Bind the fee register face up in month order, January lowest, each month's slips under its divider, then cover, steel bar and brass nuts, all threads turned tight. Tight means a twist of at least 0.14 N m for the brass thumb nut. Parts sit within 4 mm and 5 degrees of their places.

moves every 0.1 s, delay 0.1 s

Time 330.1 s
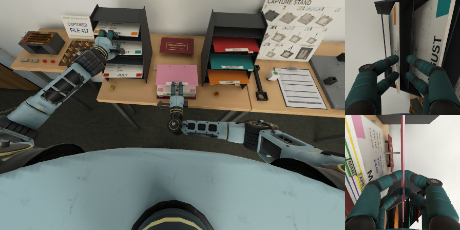C567 R505629345502498600500400498000t519495630i519508630m481508630r481495630e574604274 L431598386507528596498596472013t518515631i519485631m481486631r481515631e388583268 E504567

R501507499498500499500
R501506499
R501503499499500500500
hold
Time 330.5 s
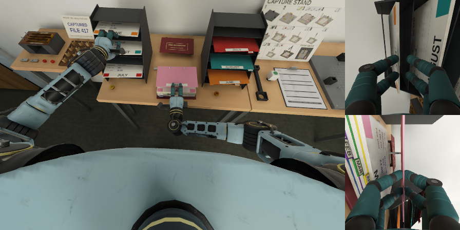C567 R505632345502500600499400500000t519495630i519508630m481508630r481495630e573604273 L431598386507528596498596472013t518515631i519485631m481486631r481515631e388583268 E504567

hold
hold
Le496490504
Le491478508
L501498499e488469511
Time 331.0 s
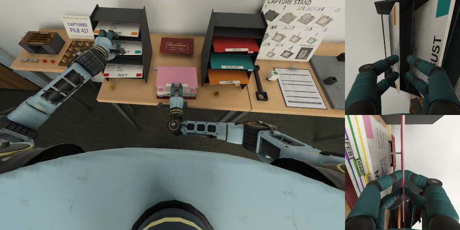C567 R505632345502500600499400500000t519495630i519508630m481508630r481495630e573604273 L431598386507528596498596472013t518515631i519485631m481486631r481515631e387582268 E504567

Le489467512
Le491468511
Le494470511
Le496473510
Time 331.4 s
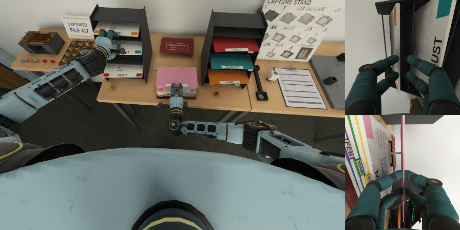C567 R505632345502500600499400500000t519495630i519508630m481508630r481495630e573604273 L431598386507527596498596473013t518515631i519485631m481486631r481515631e384572272 E504567

Le497473510
Le498475509
Le499476509
Le501477510
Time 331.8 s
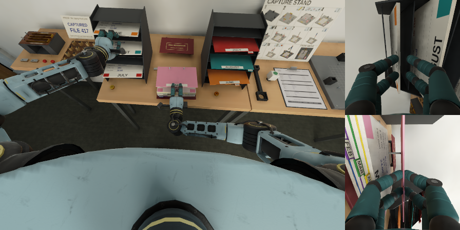C567 R505632345502500600499400500000t519495630i519508630m481508630r481495630e573604273 L431598386507527596499596473013t518515631i519485631m481486631r481515631e382563275 E504567

Le502477510
L500500499e502481508
Le502487506
hold
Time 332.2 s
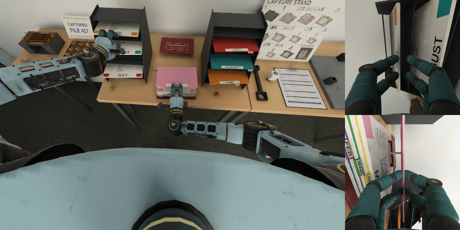C567 R505632345502500600499400500000t519495630i519508630m481508630r481495630e573604273 L431598386507527596499596473013t518515631i519485631m481486631r481515631e382555278 E504567

hold
Rt500514494i500473482m500475485r500521488
hold
hold
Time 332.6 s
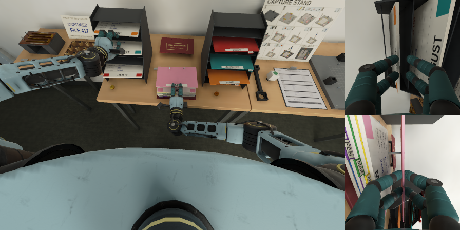C567 R505632345502500600499400500000t519495630i519508630m481508630r481495630e573604273 L431598386507528596498596473013t518515631i519485631m481486631r481515631e383553278 E504567

R501500498499500500500 L501498502
R501501498497501500500 L502498506
R501502499495501500500 L502498511
R500503499494500501500 L502499513
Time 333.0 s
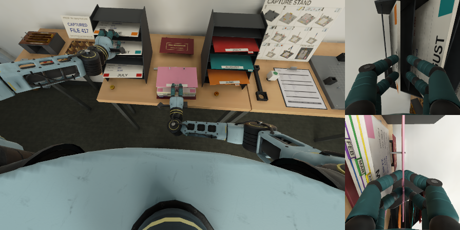C567 R505633345503503600499400503000t519495631i519508630m481508630r481495630e573604273 L431598388507528596498596473013t518515631i519485631m481486631r481515631e383553279 E504567

R501503500493500501500 L502498515
R501503500493500501500 L502498515
R501503500493500500500 L503498514
R501504500493500500500 L502498512t500495500i500505500m500504500r500494500
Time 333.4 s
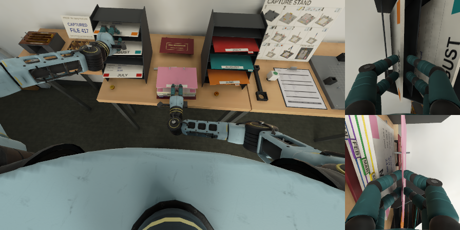C567 R505634345503511599500401511000t519495631i519507630m481507630r481495630e574604273 L431598393507528596498596472013t518515631i519485631m481486631r481515631e385554282 E504567

R501503500494500500500 L502498507
R501503500494500501500e501498504 Lt500495500i500506500m500505500
Lt500495500i500506500m500505500r500494500
R501500500498500500500 L501499499t500499500i500501500m500505500r500499500
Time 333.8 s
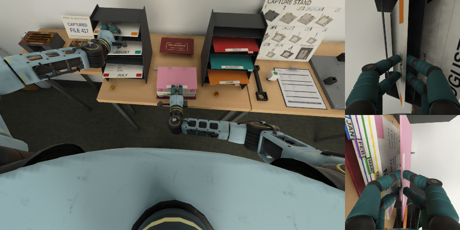C567 R505635345503518598500402518000t519495631i519507630m481507630r481494630e574604273 L431597396507528596498596472005t518511631i519490632m481489631r481510632e387554285 E504567

Lt500497499i500505498m500504499r500494498
R501499499 Lt500490495i500516492m500514493r500484492
Lt500484492i500525486m500523487r500475486
Lt500482490i500527484m500525484r500472483
Lt500483491m500524485
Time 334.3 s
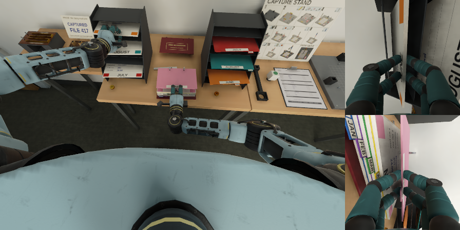C567 R505635345503519598500402519000t519495631i519507630m481507630r481494630e575603273 L431597396507527596498596473001t518509631i519492631m481492631r481508631e387554285 E504567

hold
R500500499499500500500 Li500525485
R500500499497500500500
R500499499495500500500
R501499499494500500500t500515492i500474484m500477486r500522487
R501499499494500500500
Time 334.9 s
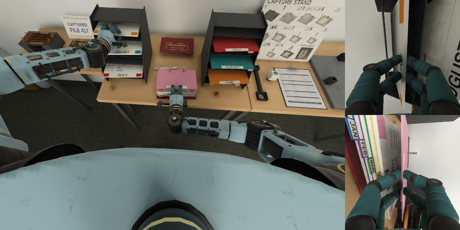C567 R505636345503522597500403522000t519495631i519507630m481507630r481494630e575603273 L431597396507527596498596473000t518509631i519492631m481492630r481508631e387554285 E504567

R501499499494500500500
R501499500493500500500
R500499500493500500500
R501499500494500500500
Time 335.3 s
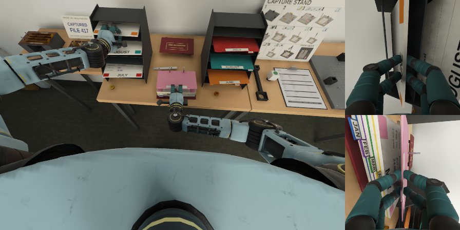C567 R505636345503530595500405530000t519495631i519507630m481507630r481494630e576603274 L431597396507527596498596473000t518509631i519492631m481492630r481508631e387554285 E504567

R500499499495500501500
R501499499
hold
hold
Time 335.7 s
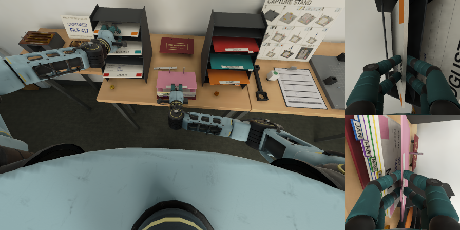C567 R505636346502536593500407536000t519495631i519507630m481507630r481494630e576602274 L431597396507527596498596473000t518509631i519492631m481492630r481508631e387554284 E504567

Rt500512494i500479487m500481489r500518490 L500499493501500500500
Rt500505498i500491496m500492497r500507497 L500498486503500500500
R501500499501500500500t500499500i500501500m500501500r500499500 L498497472506501500500
Rt500497500i500503500m500503500r500497500 L497495461509501500500
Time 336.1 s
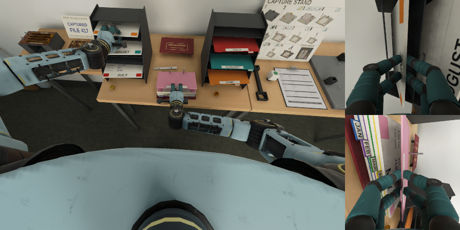C567 R505636346502536593500407536000t519494631i519508630m481507630r481494630e576602274 L431597394507526596498597474000t518509631i519492631m481492630r481508631e386554283 E504567

Rt500495500i500505500m500505500r500495500 L496494452511500500500
R501499498501500501500t500492500i500507500m500507500r500493500 L497494449512500500500
R501499494i500505501 L497494447512500499500
R501498488t500496500i500502501m500502501 L499495447511501499500
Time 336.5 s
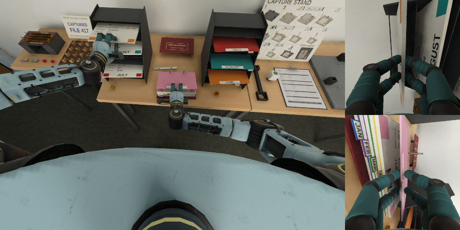C567 R505636346502535594500406535007t519489631i519512630m481512630r481489631e576603274 L430596380507515599498599485000t518508630i519492631m481492630r481508631e380556273 E504567

R501498482t500499500r500499500 L505498448509500499500
R502497478e504502495 L514501453508500500500e496500488
R508495479e510500495 L533505464506500500500t500486493i500527484m500526485r500476486
R518493482501500500500e519496494 L549509477505499500500
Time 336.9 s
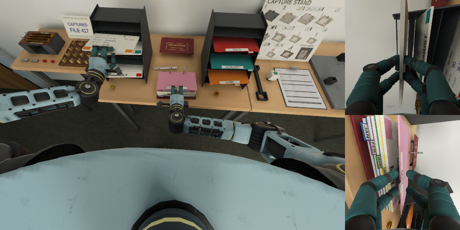C567 R505635341502535594501406535013t519485631i519514631m481514631r481485631e578603272 L431595362507505600499600495000t518507629i519491631m481490631r481506630e376556263 E504567

R535493490e533491491 L562512486
R551494498502499500500e546484489 L566512490503499500500
R562494504e553477486 L567510490503499500500i500527483m500527483r500477486
R566493506503499500500e555471484 L567508489503499500500
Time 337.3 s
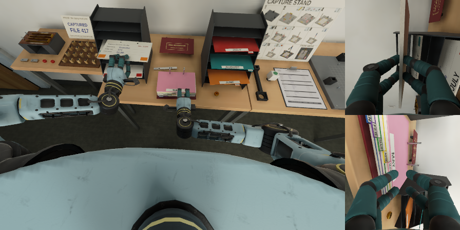C567 R515633337501534594501406534013t519485631i519514631m481514631r481485631e588601269 L449599356506500600500600500000t518507629i519491631m481490631r481506630e383563276 E504567

R567490506503498500500e553466480 L566508487503499500500
R567489504504498500500e550463477 L565510485503499500500
R567491502503498500500 L563514484503499500500
R567497500503498499500 L562519484503499499500
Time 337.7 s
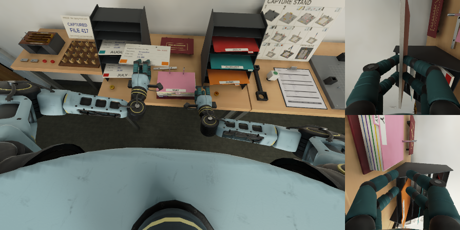C567 R537630339499532595500405532013t519485631i519514631m481514631r481485631e607590263 L472602352505497600499600503000t518507629i519491631m481490631r481506630e399574291 E504567

R566504499 L559526485503499500500e561535512
R565510500502499500500 L555531487503499500500e560532506
R560513504 L548535490e555528500
R553513507501500500500 L540535492t500487494i500528483m500528483r500478488e547524495
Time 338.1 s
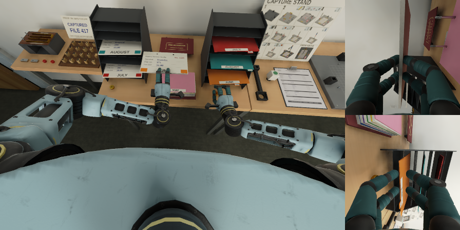C567 R560631339497529596499404529013t519485631i519514631m481514631r481485631e619577253 L492611348503493600499600507000t518507629i519491631m481490631r481506630e420586296 E504567

R539510509 L527529494e534517493
R524506509 L516521496
R511503506 L506512498500501499500
hold
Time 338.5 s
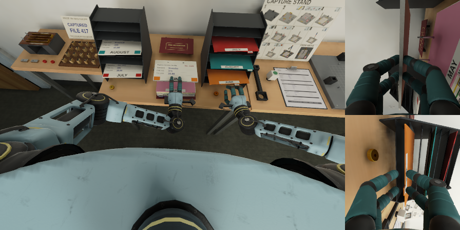C567 R575635342497528596499404528013t519485631i519514631m481514631r481485631e621572249 L503621346502492600499600508000t518507629i519491631m481490631r481506630e433593294 E504567

hold
hold
hold
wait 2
R498499500 L498499500
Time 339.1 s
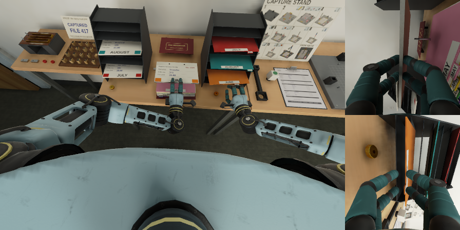C567 R577636343497528596499404528013t519485631i519514631m481514631r481485631e621572249 L504623346503492600500600508000t518507629i519491631m481490631r481506630e434594294 E504567

R497499500 L497499500
Lt500488495i500528482m500528482
R497499499
hold
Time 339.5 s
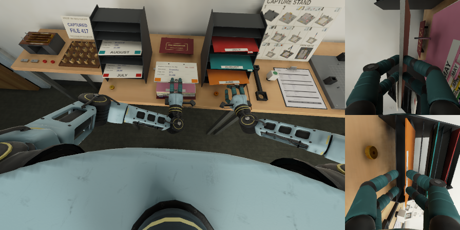C567 R576636343497528596499404528013t519485631i519514631m481514631r481485631e621572249 L504623346503492600500600508000t518507629i519491631m481490631r481506630e433594294 E504567

hold
hold
L499504499501499499500
L500508499502499499500
L500512500502500498500m500529481r500479488
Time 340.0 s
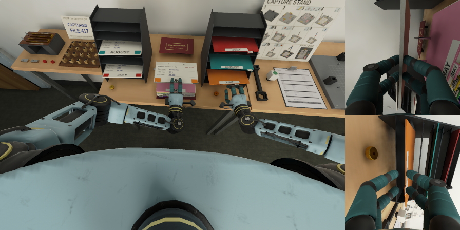C567 R576636343497528596499404528013t519485631i519514631m481514631r481485631e621573249 L504624346502492600501600508000t518507630i519491631m481490631r481506630e434594294 E504567

L501512500502500498500
L500511500502500498500
L500509499
L499507499499500500500
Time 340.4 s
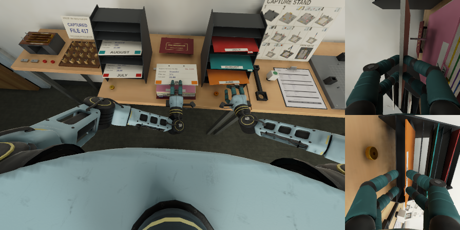C567 R576636343497528596499404528013t519485631i519514631m481514631r481485631e621573249 L504628346502489599503599511000t518507630i519491631m481490631r481506630e436596292 E504567

L499505499497500500500
L499504499495500500500
L499504499495500500500
Li500529481r500479489
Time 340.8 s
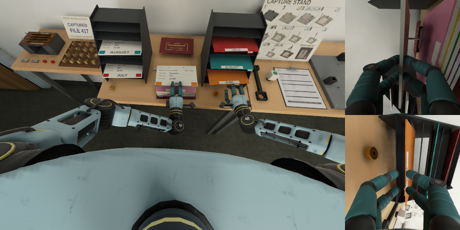C567 R576636343497528596499404528013t519485631i519514631m481514631r481485631e621573249 L504630346502493600503600507000t518507630i519491631m481490631r481506630e436597291 E504567

hold
hold
hold
R500499503 L499500499498500500500
R499499508 L499500499496500499500
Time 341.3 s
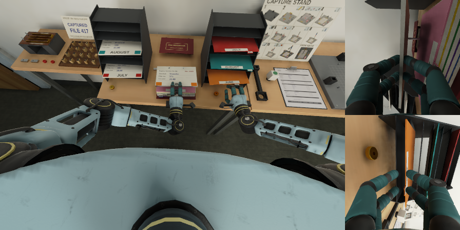C567 R576636343497528596499404528013t519485631i519514631m481514631r481485631e621573249 L504631346502495600502600505000t518507630i519492631m481490631r481507630e436597291 E504567

R499499512501499500500 L499501500494500499500
R499498515 L499501500494501499500
R499498516 L499502500493500500500e496496504
R499498517 L499502500493500500500
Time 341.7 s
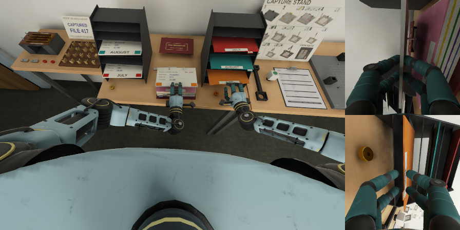C567 R576636348496528596499404527013t519485631i519514631m481514631r481485631e620574251 L504631346502502600503600498000t518508630i519492631m481491631r481507630e434597291 E504567

R499499515 L499502500493500500500
R499499512 L499501500494500500500
R499499507 L499500499
hold
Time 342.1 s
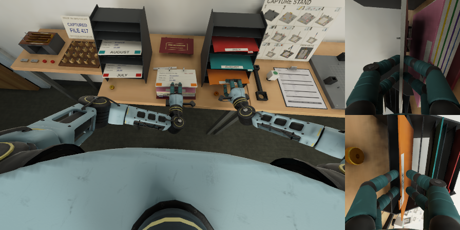C567 R576635353496528596499404527013t519485631i519514631m481514631r481485631e619575253 L504632347502511599503599489000t518508630i519492631m481491631r481507630e433595292 E504567

hold
Rt500506500i500495500m500495500r500505500
hold
Rt500506500i500495500m500495500r500505500
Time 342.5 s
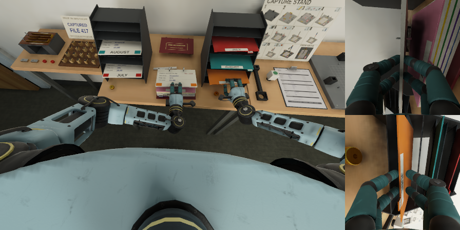C567 R576635353496528596499404528009t519488631i519513631m481512631r481487631e619575254 L504632347502511599503599489000t518508630i519492631m481491631r481507630e433595292 E504567

Rt500506500i500495500m500495500r500505500
Rt500505500i500495500m500495500r500505500 Lt501488495m500529480r500479489
Rt500501499i500495500m500497500r500505500
Rt500505497i500494497m500493497r500505497
Rt500512494i500484491m500483491r500515492
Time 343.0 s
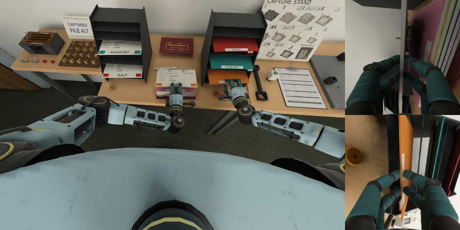C567 R576635353496528596499404528000t519492632i519508632m481509632r481492632e619575254 L504632347502511599503599489000t519508630i519492631m481491631r481507630e433595292 E504567

Rt500518490i500476485m500475485r500524485
Rt500519490i500475484m500474484r500525484
hold
Ri500476485r500524485
L499500499500500500500t500491496i500523486m500523486r500484492
L499500499498500501500t500497499i500508496m500508496r500495498
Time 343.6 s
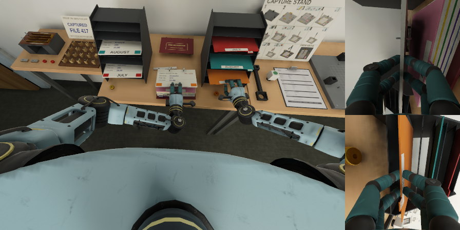C567 R576635354496527596499404527000t519494631i519506630m481506631r481493630e619575254 L504632347502511599503599489000t519508630i519492631m481491630r481507630e433595292 E504567

L499500499495500501500t500501500i500499500m500499500r500501500
L499500500492500501500t500503500i500497500m500497500r500503500
R499499498 L499501500490500501500t500504500i500496500m500496500r500504500
R498498493502501500500 L499502500488501502500
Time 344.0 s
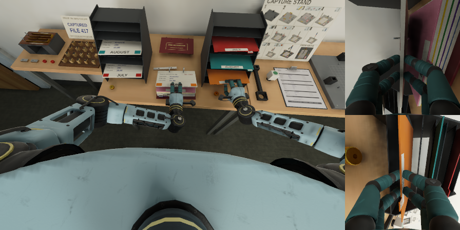C567 R576635354496527596499404527000t519494631i519506630m481506631r481493630e619575254 L504633347502518598501598482005t519511630i519489631m481489631r481510631e432595293 E504567

R497498485504502500500 L500501499488501502500m500499500
R494497472508503500500 L500501499490500501500t500501500
R492496460511504500500e501504490 L499500499492500501500
R490495451513505500500 L499499494e498497502
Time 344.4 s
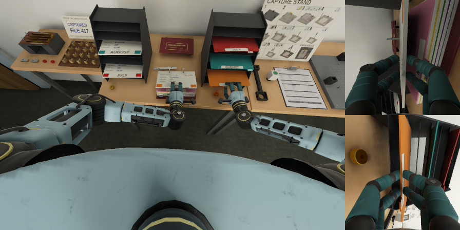C567 R575635348499522598499402522000t519494631i519506630m481506631r481493630e619576252 L504634347502531595500595469010t519513630i519487631m481487631r481513631e430594293 E504567

R488495447513505500500 L498498488r500499499e498498501
R488496446513506499500 L498498482499500500500
R486496447512505499500 L497497478
R475491456509504500500 L490495480t500499500
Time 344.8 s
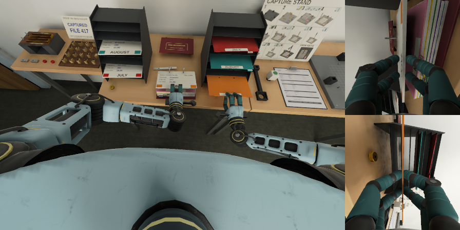C567 R572633330505508600500400508000t519495630i519507631m481506631r481494630e619578248 L504634343502534594499594466010t519513630i519487631m481487631r481513631e429593294 E504567

R461485469 L479492485501500500500i500499500m500499500r500501500
R449478486503500500500 L461492495t500500501e465490497
R442472499 L446494505502499500500t500501501r500502501e453483496
R439468506502498499500 L436496512e447478492
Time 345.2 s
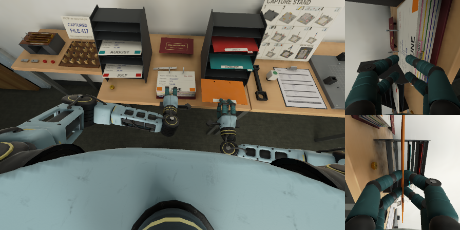C567 R558628321507502600500400502000t519495630i519507631m481507631r481494630e616584247 L496631339503534594499594466010t519513631i519486632m481486631r481513630e423593292 E504567

R439467507 L433499514503499500500t500501500m500499500e446476487
R439468508502498500500 L432500514503499500500e447474482
R439472511 L432501512503499500500t500501500e451474479
R439481518502498500500t500516491i500474484m500475484r500523486 L431503511503498500500e453473475
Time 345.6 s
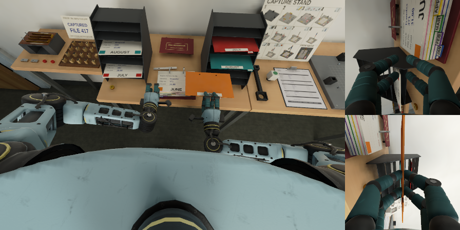C567 R538617323505500600500400500000t519495630i519507631m481507631r481494630e608593252 L473631343502531595499595469012t519514631i519486632m481486631r481514631e404585288 E504567

R441492526501498500500 L431505510e459474473
R444503534501498500500 L431506511502499500500e464474472
R449513538 L433506512e469475472
R456520538500498500500 L438506515e476477477
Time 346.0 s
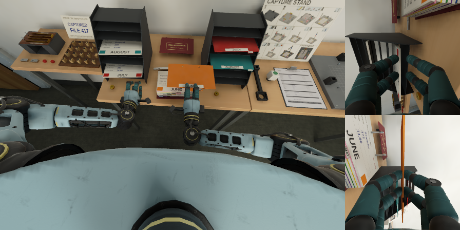C567 R518614333504498600500400498000t519495630i519507631m481507631r481494630e591603262 L449633348501529596500596471012t519514631i519486632m481485631r481514631e389575279 E504567

R464524535500498500500 L446506517501499500500
R475522526 L461504517
R486518517 L476502514
R495510508 L490500509
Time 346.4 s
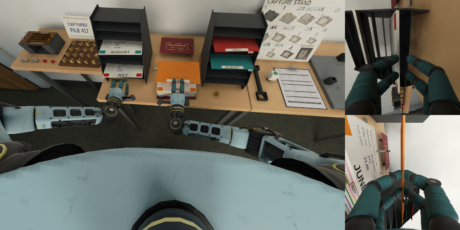C567 R506622344504497600499400497000t519495630i519507631m481507631r481494630e576606268 L432635353501528596500596472012t519514631i519486632m481485631r481514631e383569272 E504567

R500505503 L497499504
R501501500
hold
hold
hold
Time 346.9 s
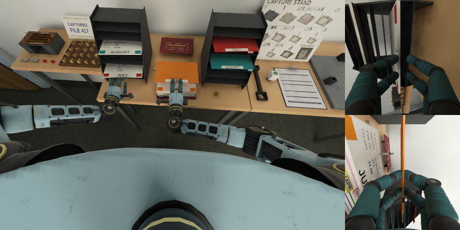C567 R504624346503498600499400498000t519495630i519507631m481507631r481494630e574606269 L430635355500528596500596472012t519514631i519486632m481485631r481514631e382568272 E504567

Rt500515493m500474484
R502500499 L502499499
R503500499 L503498498
hold
L502499499
hold
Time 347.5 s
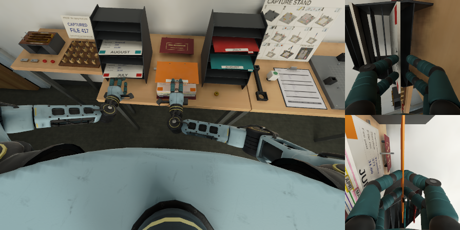C567 R505624346503498600499400498000t519495631i519507631m481506631r481494630e574606269 L431635355500528596500596472012t519514631i519486632m481485631r481514631e382568272 E504567

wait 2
R501503499500499500500
R501508498
R501511498500499499500
R501512498e499499502
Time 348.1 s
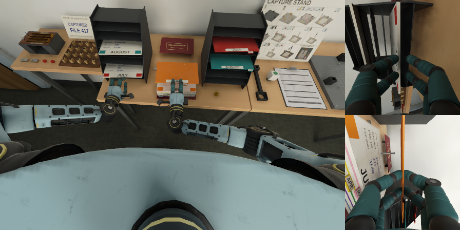C567 R505625346502498600499400498000t519495631i519507631m481506631r481494630e574606269 L431635355500528596500596472012t519514631i519486632m481485631r481514631e383568272 E504567

R501511498
R501510499500499500500
R501509499499499500500
R501508499
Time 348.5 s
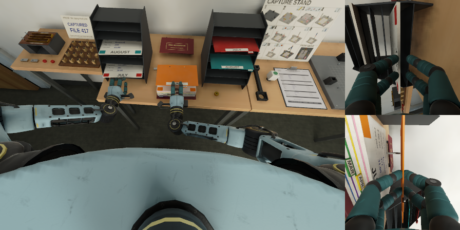C567 R505629346501498600498400498000t519495631i519507631m481506631r481494630e574606269 L431635355500528596500596472012t519514631i519486632m481485631r481514631e383568272 E504567

R501506498498500500500
hold
Rt500515492i500473483m500474483r500522487
hold
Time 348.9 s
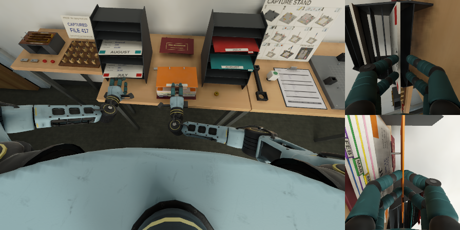C567 R505632346501500600498400500000t519495631i519507631m481506631r481494630e574607269 L431635355500528596500596472012t519514631i519486632m481485631r481514631e383568272 E504567

hold
R500499499499500501500 L501499502
R500500499497500501500 L501499506
R500500499495500500500 L501499511
R500500500494500500500 L500499515
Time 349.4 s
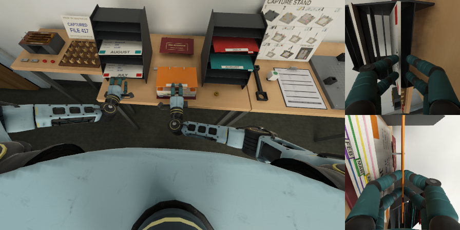C567 R505632346501502600499400502000t519495630i519507631m481506631r481494630e574607269 L431635357500528596500596472012t519514631i519486632m481485631r481514631e383569273 E504567

R501500500493500500500 L501499516
R501501500493500500500 L500498516
R501501500493500500500 L501498514
R501501500493500500500 L500499511t500495500i500506500m500504501r500495500
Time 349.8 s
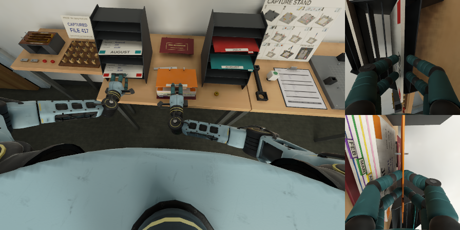C567 R505633346501511599499401511000t519495630i519507631m481506631r481494630e574607268 L430635363500528596500596472012t519514631i519486632m481485631r481514631e384569275 E504567

R501500499494500501500 L501499506
R501500499495500500500 Lt500495500i500506500m500505500r500495500
R501500499497500500500 L501499500t500495500m500506500r500495500
R501500499498500500500 Lt500499500i500501500m500506500r500499500
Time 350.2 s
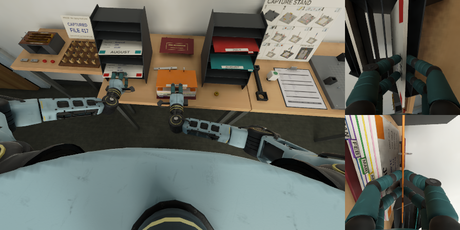C567 R505633346501518598499402518000t519495630i519507631m481506631r481494630e575606268 L431635365500528596500596472004t519510632i519490632m481489632r481511632e385570276 E504567

Lt500496498i500507497m500505498r500495498
Lt500490494i500518491m500515492r500485492
R500499499 Lt500483491i500526485m500524486r500475486
Lt500482490i500528483m500526484r500473484
Li500527484
